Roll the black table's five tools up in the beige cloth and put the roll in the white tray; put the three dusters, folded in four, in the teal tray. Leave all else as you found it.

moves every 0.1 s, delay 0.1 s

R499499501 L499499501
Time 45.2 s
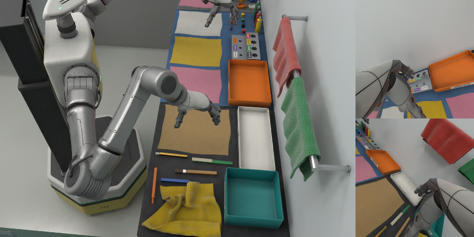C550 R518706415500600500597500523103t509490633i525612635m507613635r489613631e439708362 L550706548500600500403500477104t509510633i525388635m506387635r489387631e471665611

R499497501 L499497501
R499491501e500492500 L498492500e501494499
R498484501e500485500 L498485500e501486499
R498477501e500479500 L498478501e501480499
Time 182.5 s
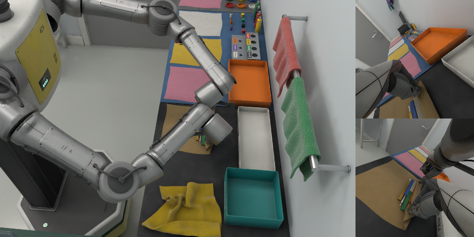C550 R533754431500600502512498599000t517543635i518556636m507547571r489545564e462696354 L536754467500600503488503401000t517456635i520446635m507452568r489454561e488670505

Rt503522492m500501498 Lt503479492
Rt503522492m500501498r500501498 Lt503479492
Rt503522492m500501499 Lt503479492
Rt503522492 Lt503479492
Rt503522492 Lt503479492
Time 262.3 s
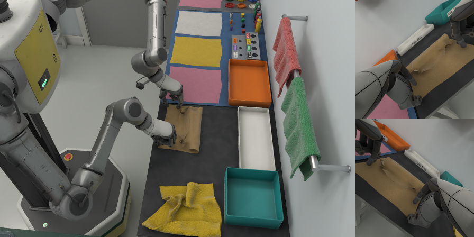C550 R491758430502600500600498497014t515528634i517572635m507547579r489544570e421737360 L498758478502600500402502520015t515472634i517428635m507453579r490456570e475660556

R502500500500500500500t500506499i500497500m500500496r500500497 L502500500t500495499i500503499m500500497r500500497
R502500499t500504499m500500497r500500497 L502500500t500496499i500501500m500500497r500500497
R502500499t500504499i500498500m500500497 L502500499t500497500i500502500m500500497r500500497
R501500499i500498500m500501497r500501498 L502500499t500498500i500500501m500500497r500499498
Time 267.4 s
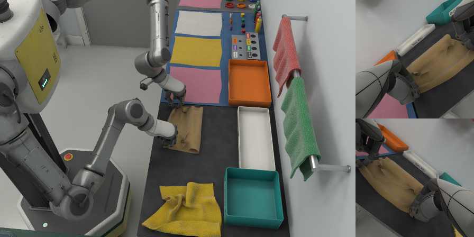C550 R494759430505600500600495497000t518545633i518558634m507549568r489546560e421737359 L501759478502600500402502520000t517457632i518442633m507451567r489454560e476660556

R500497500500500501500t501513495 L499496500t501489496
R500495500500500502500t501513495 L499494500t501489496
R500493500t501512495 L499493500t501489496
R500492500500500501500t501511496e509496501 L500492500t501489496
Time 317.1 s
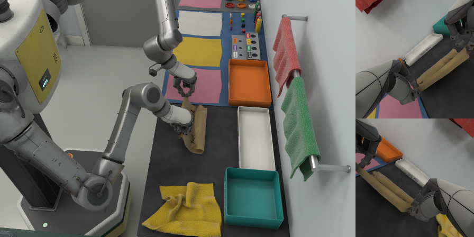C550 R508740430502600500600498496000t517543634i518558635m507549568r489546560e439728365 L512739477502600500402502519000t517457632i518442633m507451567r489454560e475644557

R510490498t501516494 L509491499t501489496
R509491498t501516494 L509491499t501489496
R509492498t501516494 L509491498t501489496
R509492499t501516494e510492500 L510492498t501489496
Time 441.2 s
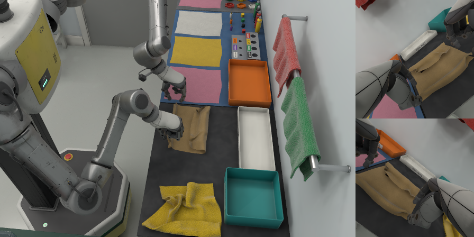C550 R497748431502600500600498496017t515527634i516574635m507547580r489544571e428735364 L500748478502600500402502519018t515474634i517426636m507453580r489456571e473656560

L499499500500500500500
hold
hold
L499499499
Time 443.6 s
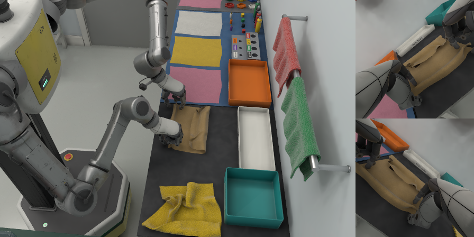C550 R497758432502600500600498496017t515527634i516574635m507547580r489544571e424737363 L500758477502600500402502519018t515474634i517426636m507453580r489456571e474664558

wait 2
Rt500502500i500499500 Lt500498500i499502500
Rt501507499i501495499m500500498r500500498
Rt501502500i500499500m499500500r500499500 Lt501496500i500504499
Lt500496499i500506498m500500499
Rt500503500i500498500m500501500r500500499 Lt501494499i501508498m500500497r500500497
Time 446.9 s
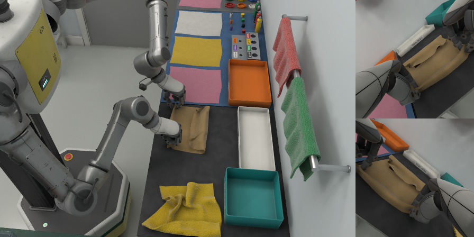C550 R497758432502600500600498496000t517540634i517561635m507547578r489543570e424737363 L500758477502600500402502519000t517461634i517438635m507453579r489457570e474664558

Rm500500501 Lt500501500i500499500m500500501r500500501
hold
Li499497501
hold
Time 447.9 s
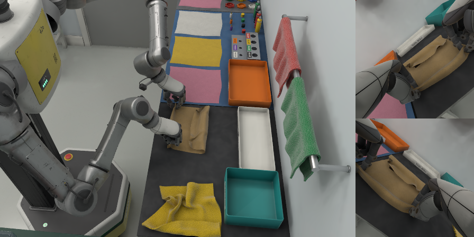C550 R497758432502600500600498496000t517543635i517560635m507547580r489544571e424737363 L500758477502600500402502519000t517459634i518440636m507453580r489456571e474664558

Rt501505500i501495500 Li501506499
Rt501506499i501494499 Lt501495500i501507498
Rt501507499i501493498 L499499500t501494500i501507498
Ri501494498 Lt501495499i500502499
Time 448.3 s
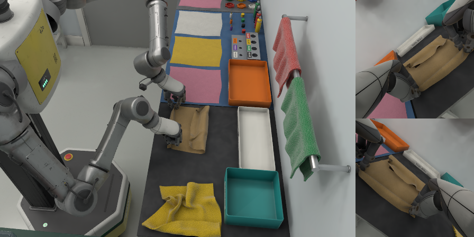C550 R497758432502600500600498496000t517543636i518559637m507547580r489544571e424737363 L500758477502600500402502519000t517458635i518442636m507453580r489456571e474664558

Rt502513496i502487496m500500498r500500498 Lt501491497i501510497m500500499r500500499
Rt502519493i503480493m500500496r500500497 Lt502484494i503517494m500500497r500500497
Rt503521491i504477491r500500497 Lt502479492i504522491m500500496
Rt503523491m500500497r500500497 Lt503479492r500500497
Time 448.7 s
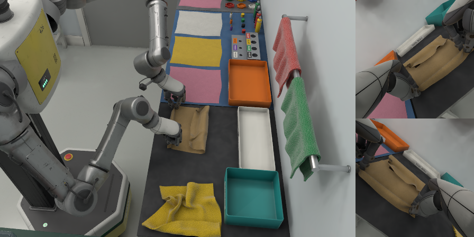C550 R497758432502600500600498496000t517543636i517558636m507547577r489544569e424737363 L500758477502600500402502519000t517458635i518443636m507453578r489456570e474664558

Rt503523492m500500497r500500497 Lt502479492m500500497r500500497
Rt503523492m500500497r500500497 Lt502479492m500500497r500500497
Rt503523492m500500497r500500497 Lt502480492m500500497r500500497
Rt503523492m500500497r500501497 Lt502480492m500500497r500499497
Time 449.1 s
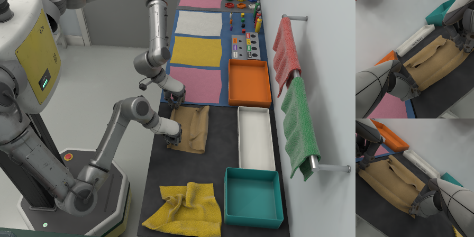C550 R497758432502600500600498496000t517544636i517558636m507547574r489544566e424737363 L500758477502600500402502519000t517457635i518443636m507453574r489456566e474664558

Rt503523492m500500497r500501497 Lt502480492m500500497r500499497
Rt503522492m500500497r500501497 Lt502479492m500500497r500499497
Rt503522491m500500497 Lt502479492m500500497r500499497
Rt503522491m500501498r500501498 Lt502479492m500499497
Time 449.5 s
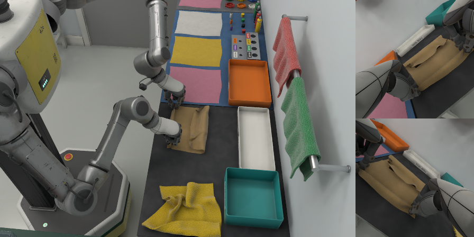C550 R497758432502600500600498496000t517544636i517558636m507547570r489545562e424737363 L500758477502600500402502519000t517457635i518443636m507453571r489455562e474664558

Rt503522492m500501498 Lt502479492r500499499
Rt503523492m500501499r500502499 Lt502479492r500499499
Rt503523492 Lt502479492m500499499
Rt503523492 Lt502479492
Rt503522492 Lt502479492
Rt503522492 Lt502479492
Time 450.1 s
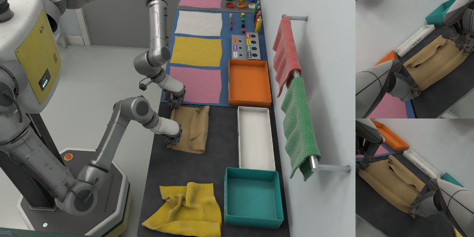C550 R497758432502600500600498496000t517544636i517558636m507548568r489547560e424737363 L500758477502600500402502519000t517457635i518443636m507451568r489454560e474664558

Rt503522492 Lt502479492
Rt503522492 Lt502479492
Rt503522492 Lt502479492
Rt503522492 Lt502479492
Rt503522492 Lt502479492
Rt503522492 Lt502479492
Rt503522492 Lt502479492
Rt503522492 Lt502479492
Rt503522492 Lt502479492
Rt503522492 Lt502479492
Rt503522492 Lt502479492
Rt503522492 Lt502479492
Rt503522492 Lt502479492
Rt503522492 Lt502479492
Rt503522492 Lt502479492
Rt503522492 Lt502479492
Rt503522492 Lt502479492
Rt503522492 Lt502479492
Rt503522492 Lt502479492
R499498499t503522492 L500498499t502479492
R500497499t503522492 L500496499t502479492
R502494499t503522492 L501493499t502479492
R503491499t503522492 L503491500t502479492
R504490499t503522492e509494499 L505491500t502479492
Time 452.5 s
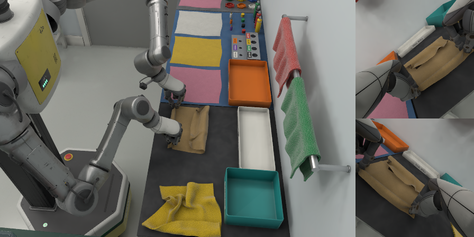C550 R498756431502600500600498496000t517544636i517558636m507548568r489547560e425737364 L501756477502600500402502519000t517457635i518443636m507451568r489454560e474662558

R505490500t503522492 L505491499t502479492
R506491499t503522492 L506491499t502479492
R507491499t503522492 L507490499t502479492
R509490499t503522492 L509490499t502479492
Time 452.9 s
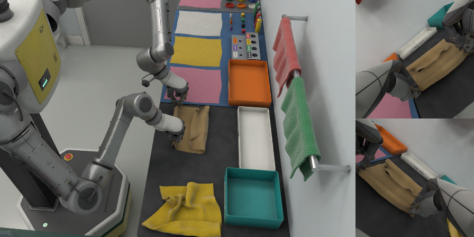C550 R501752431502600500600498496000t517544636i517558636m507548568r489547560e428735364 L504752477502600500402502519000t517457635i518443636m507451567r489454560e474659558

R510491499t503522492 L510491499t502479492
R511492498t503522492 L512492499t502479492
R511492498t503522492 L512492498t502479492
R511493498t503522492 L512493498t502479492
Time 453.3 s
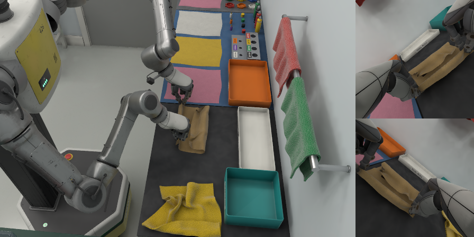C550 R506749431502600500600498496000t517544636i517558636m507548568r489547560e432733365 L510749476502600500402502519000t517457635i518443636m507451567r489454560e475656557

R511495499t503522492 L511495498t502479492
R511496499t503522492 L511496499t502479492
R511496499t503522492 L511496499t502479492
R511496498t503522492 L511496499t502479492
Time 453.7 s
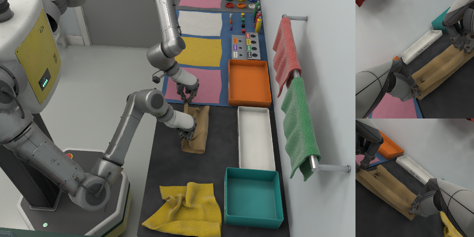C550 R511748430502600500600498496000t517544636i517558636m507548568r489547560e435731366 L515747476502600500402502519000t517457635i518443636m507451567r489454560e476654556

R512497498t503522492 L512497498t502479492
R513498498t503522492 L514498498t502479492
R515499498t503522492 L515499498t502479492
R516499498t503522492e511492500 L515499498t502479492
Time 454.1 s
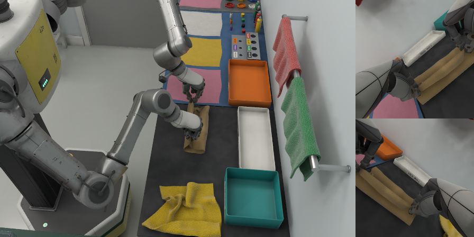C550 R517747430501600499600499496000t517544636i517558636m507548568r489547560e439729366 L521747475502600500402502519000t517457635i518443636m507451567r489454560e477654555

R515500498t503522492 L515500499t502479492
R513501498t503522492 L514500499t502479492
R512501499t503522492 L512501498t502479492
R511501499t503522492 L511501498t502479492
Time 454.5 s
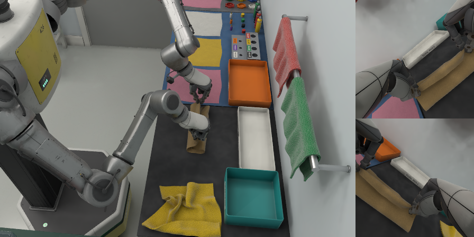C550 R523748429501600499600499496000t517544636i517558636m507548568r489547560e442726367 L527748475502600500402502519000t517457635i518443636m507451567r489454560e478654552

R510501498t503522492 L511502499t502479492
R510502498t503522492 L511502499t502479492
R511503498500500499500t503522492 L510502499500501499500t502479492
R511503499500500498500t503522492 L510503499499501498500t502479492
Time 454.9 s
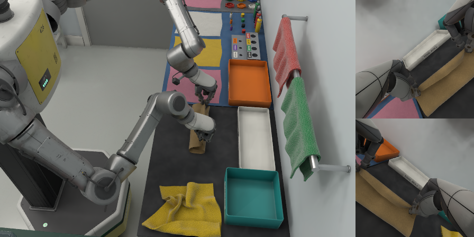C550 R528749429502600500600498496000t517544636i517558636m507548568r489547560e444725367 L532749474502600500402502520000t517457635i518443636m507451567r489454560e479655551

R510503499t503522492 L510504499499501498500t502479492
R509504499500500498500t503522492 L510504498500502498500t502479492
R508504498500500498500t503522492 L508503499500502498500t502479492
R505502498t503522492 L505502499t502479492
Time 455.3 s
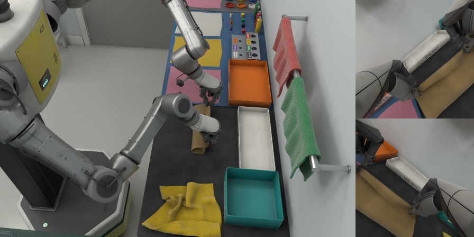C550 R533751428504600499600496496000t517544636i517558636m507548568r489547560e445724368 L537751474504600499403504522000t517457635i518443636m507451567r489454560e480657549

R502500499500500498500t503522492 Lt502479492
Rt503522492 L500500499t502479492
Rt503522492 Lt502479492
Rt503522492 Lt502479492
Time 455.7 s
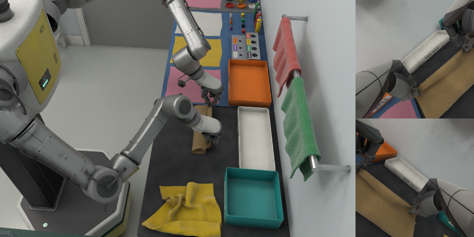C550 R534751428506600499600494496000t517544636i517558636m507548568r489547560e445724368 L538751474505600499403505522000t517457635i518443636m507451567r489454560e480657549

Rt503522492 Lt502479492
Rt503522492 Lt502479492
Rt503522492 Lt502479492
Rt503522492 Lt502479492
Rt503522492 Lt502479492
Rt503522492 Lt502479492
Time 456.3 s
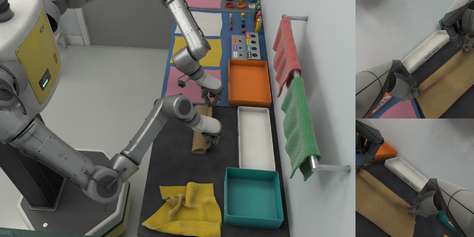C550 R534751428506600499600494496000t517544636i517558636m507548568r489547560e445724368 L538751474505600499403505522000t517457635i518443636m507451567r489454560e480657549

Rt503522492 Lt502479492
Rt503522492 Lt502479492
Rt503522492 Lt502479492
Rt503522492 Lt502479492
Rt503522492 Lt502479492
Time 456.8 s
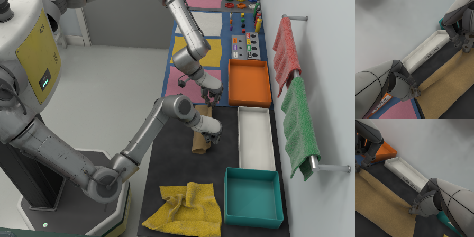C550 R534751428506600499600494496000t517544636i517558636m507548568r489547560e445724368 L538751474505600499403505522000t517457635i518443636m507451567r489454560e480657549

Rt503522492 Lt502479492
Rt503522492 Lt502479492
Rt503522492 Lt502479492
Rt503522492 Lt502479492
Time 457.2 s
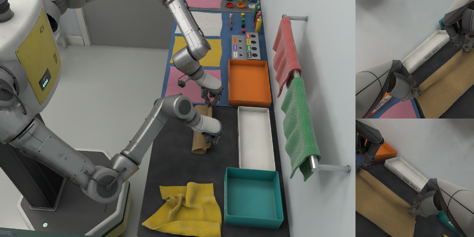C550 R534751428506600499600494496000t517544636i517558636m507548568r489547560e445724368 L538751474505600499403505522000t517457635i518443636m507451567r489454560e480657549

Rt503522492 Lt502479492
Rt503522492 Lt502479492
Rt503522492 Lt502479492
Rt503522492 Lt502479492
Rt503522492 Lt502479492
Rt503522492 Lt502479492
Rt503522492 Lt502479492
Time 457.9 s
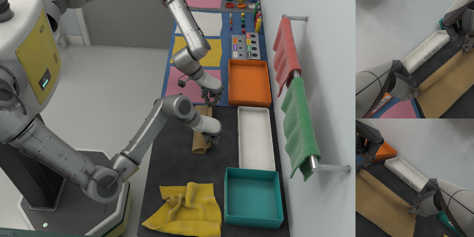C550 R534751428506600499600494496000t517544636i517558636m507548568r489547560e445724368 L538751474505600499403505522000t517457635i518443636m507451567r489454560e480657549

Rt503522492 Lt502479492
Rt503522492 Lt502479492
Rt503522492 Lt502479492
Rt503522492 Lt502479492
Rt503522492 Lt502479492
Rt503522492 Lt502479492
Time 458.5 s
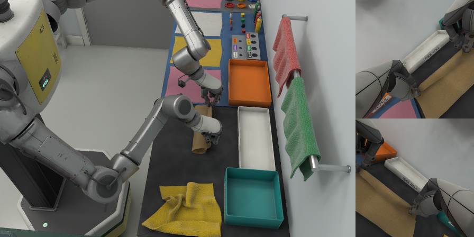C550 R534751428506600499600494496000t517544636i517558636m507548568r489547560e445724368 L538751474505600499403505522000t517457635i518443636m507451567r489454560e480657549

Rt503522492 Lt502479492
Rt503522492 Lt502479492
Rt503522492 Lt502479492
Rt503522492 Lt502479492
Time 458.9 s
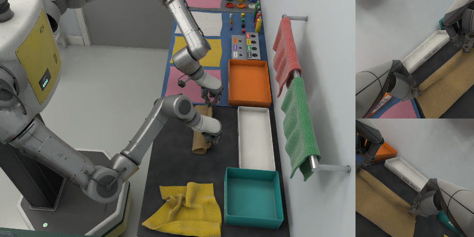C550 R534751428506600499600494496000t517544636i518558636m507548568r489547560e445724368 L538751474505600499403505522000t517457635i518443636m507451567r489454560e480657549

Rt503522491 Lt502479492
Rt503522491 Lt502479492
Rt503522492 Lt502479492
Rt503523492 Lt502479492
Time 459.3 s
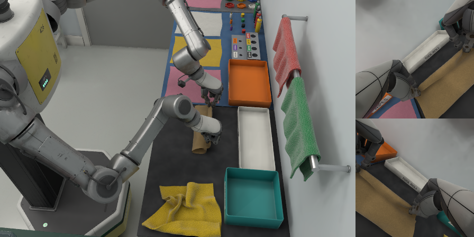C550 R534751428506600499600494496000t517543636i518558636m507548568r489547560e445724368 L538751474505600499403505522000t517457635i518443636m507451567r489454560e480657549

Rt503523492 Lt502479492
Rt503523492 Lt502479492
Rt503522492 Lt502479492
Rt503522492 Lt502479492
Rt503522491 Lt502479492
Rt503522491 Lt502479492
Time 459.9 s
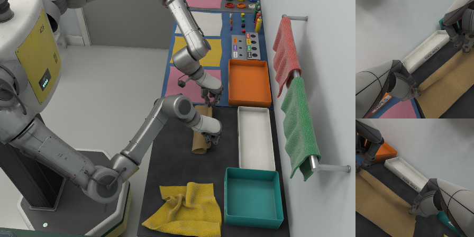C550 R534751428506600499600494496000t517544636i518558636m507548568r489547560e445724368 L538751474505600499403505522000t517457635i518443636m507451567r489454560e480657549

Rt503522492 Lt502479492
Rt503522492 Lt502479492
Rt503523492 Lt502479492
Rt503523492 Lt502479492
Rt503522492 Lt502479492
Rt503522492 Lt502479492
Rt503522492 Lt502479492
Rt503522492 Lt502479492
Rt503522492 Lt502479492
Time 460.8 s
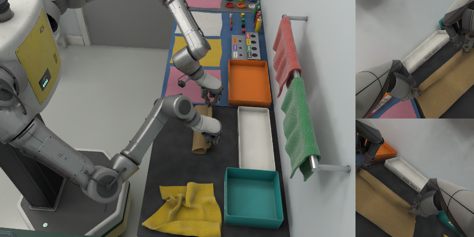C550 R534751428506600499600494496000t517544636i518558636m507548568r489547560e445724368 L538751474505600499403505522000t517457635i518443636m507451567r489454560e480657549

Rt503522492 Lt502479492
Rt503522492 Lt502479492
Rt503522492 Lt502479492
Rt503522492 Lt502479492
Rt503522492 Lt502479492
Rt503522492 Lt502479492
Rt503522492 Lt502479492
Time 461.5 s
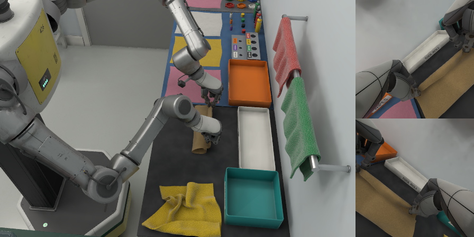C550 R534751428506600499600494496000t517544636i518558636m507548568r489547560e445724368 L538751474505600499403505522000t517457635i518443636m507451567r489454560e480657549

Rt503522492 Lt502479492
R500500499t503522492 Lt502479492
Rt503522492 L501499500t502479492
R501500499t503522492 L502500500t502479492e502500496
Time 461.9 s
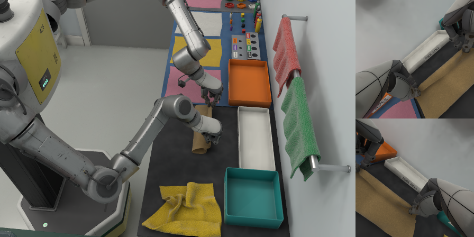C550 R534752428506600499600494496000t517544636i518558636m507548568r489547560e445724368 L538751474505600499403505522000t517457635i518443636m507451567r489454560e480657549

R502500499t503522492 L503500499t502479492e503499494
R503501499t503522492 L503500499t502479492
R502501499t503522492 L503500499t502479492
R502501500t503522492 L502500499t502479492
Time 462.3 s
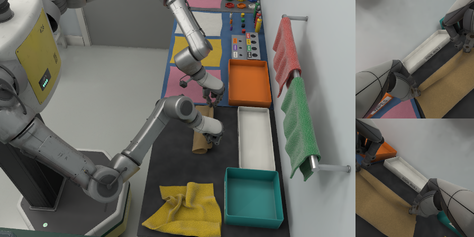C550 R535752428506600499600494496000t517544636i518558636m507548568r489547560e445724368 L540752474505600499403505522000t517457635i518443636m507451567r489454560e480657548

Rt503522492 L501500499t502479492
Rt503522492 Lt502479492
Rt503522492 Lt502479492
R499499499t503522492 Lt502479492
Rt503522492 Lt502479492
Rt503522492 Lt502479492
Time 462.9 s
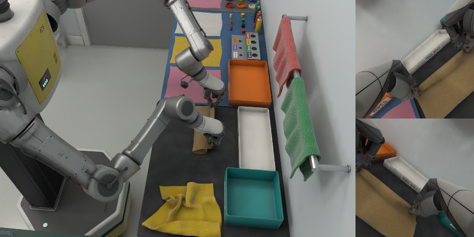C550 R536753428506600499600494496000t517544636i518558636m507548568r489547560e445724369 L540752473505600499403505522000t517457635i518443636m507451567r489454560e480657547

Rt503522492 Lt502479492
Rt503522492 Lt502479492
Rt503522492 Lt502479492
Rt503522492 Lt502479492
Rt503522492 Lt502479492
Rt503522492 Lt502479492
Rt503522492 Lt502479492
Rt503522492 Lt502479492
Rt502520493i503481493m500500501r500499501 L500499500t502482493i503518493m500500501r500500501
Rt501509496i502491497m500499505r500498505 Lt501491496i501508496m500501505r500502505
R500499500t499497498i500502499m500501508r500497509 Lt499502499i499497499m500502511r500503507
Rt499493498i499506499m500499510r500499508 Lt499506499i498493499m500501509r500501506
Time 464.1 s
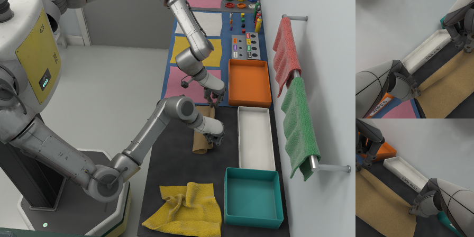C550 R536753428506600499600494496000t517543635i518558636m507548572r489545565e446724369 L541752474505600499403505522000t517457634i518442636m507453573r489456564e480657547

Rt499493499i499508499m500499508r500499506 Lt499507500i499492500m500499505r500501506
Rm500500502r500499503 Lm500500502r500500505
Rt500498500i500502500m500500502r500499502 Li500498500m500500502
hold
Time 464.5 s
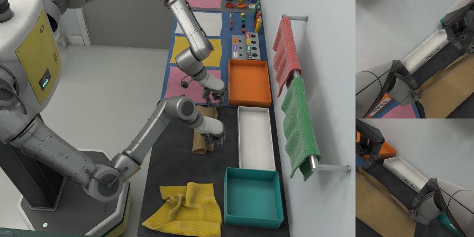C550 R536753428506600499600494496004t516536634i517565635m507548579r489543571e446724369 L541752474505600499403505522004t516464634i517435635m507453579r489456571e480657547

Lt500499500
R500498499 L500498499
R501498499 L501497499
R502497499 L502497499
R503497499t499496500i499504500 L503497499t499505500i499496500
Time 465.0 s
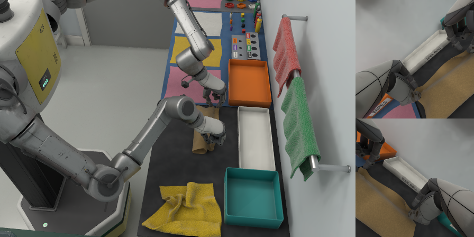C550 R536752428506600499600494496003t516536634i517565635m507547581r489543571e446724369 L541752473505600499403505522003t516463634i517435635m507452580r489456571e481657547

R503496499t499493500i499507500 L503496499t499507500i499493500
R503494499 L502494499
R502493499 L502493500
R502492500i500502500 L502492500t500502500
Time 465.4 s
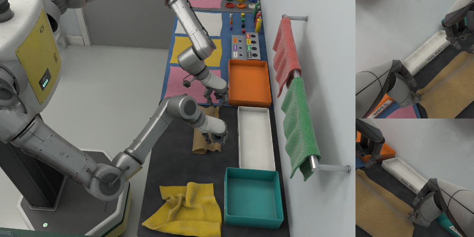C550 R538750428506600499600494496012t515530634i516571635m507547581r489543571e447722369 L543750473505600499403505522012t515470634i516429635m507452580r489456571e481655546

R501491500t499496500i500505500 L501491500t499505500i500495500
R500490499t499493500i500507500 L499490499t499507500i500493500
R499489499e506494498 L499489499
R499489500 L499488499
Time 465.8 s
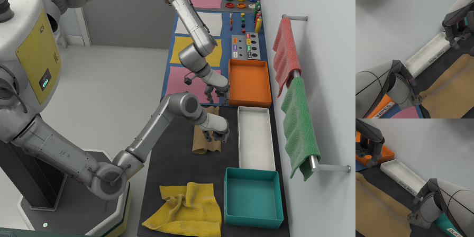C550 R539747428506600499600494496020t514525634i516576635m507547581r489543571e449721369 L543747473505600499403505522021t514475634i516424635m507452580r489456571e481653547

R499490500 L499489500
R499492499 L499492500
R499495499500500501500 L499495500
L499497499
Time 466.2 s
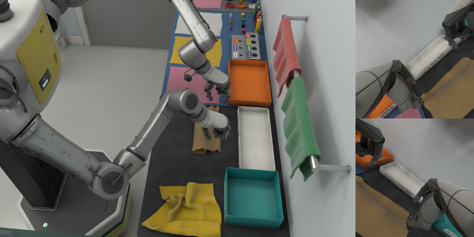C550 R539744428506600499600494496023t514523634i516578635m507547581r489543571e450720369 L544743473505600499403505522023t514477634i516422635m507452580r489456571e481651548

R499498500
hold
hold
hold
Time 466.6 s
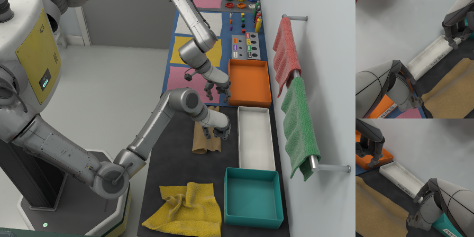C550 R539743428505600499600495496023t514523634i516578635m507547581r489543571e450719369 L544743473505600499403505522023t514477634i516422635m507452580r489456571e481651548

R498498498 L497498498t500504500i500496500
R496497495500499500500 L496498496t499507500i500493500
R491494489500498500500 L494498491500499500500t499510500i500490500
R487491483501497500500 L491498486500498500500
R484489479501497500500 L488497483500497500500
